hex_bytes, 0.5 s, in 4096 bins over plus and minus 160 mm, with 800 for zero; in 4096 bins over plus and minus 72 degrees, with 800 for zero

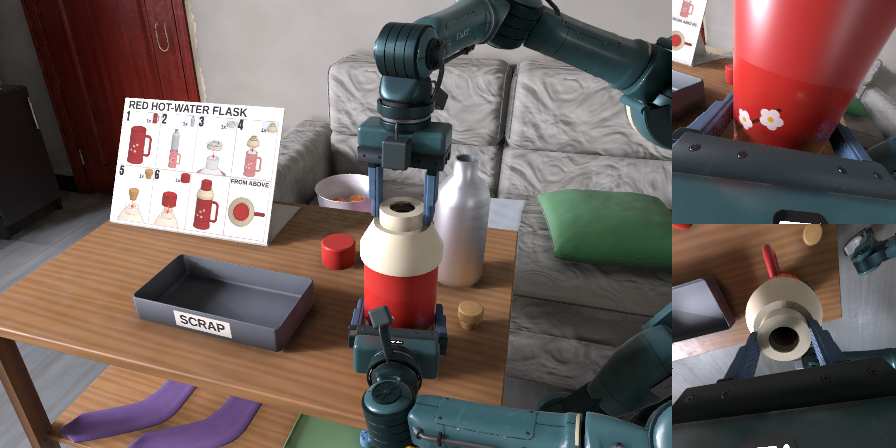R 77 332 634, 0 100 0, 93 0 -38, 60. L 78 505 637, 15 5 99, 99 1 -15, 105. Base. Camera 596, -2 48 88, 100 4 0

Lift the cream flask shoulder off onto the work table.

8007F77F67F07FA18B8A2800800800800800800223800800800
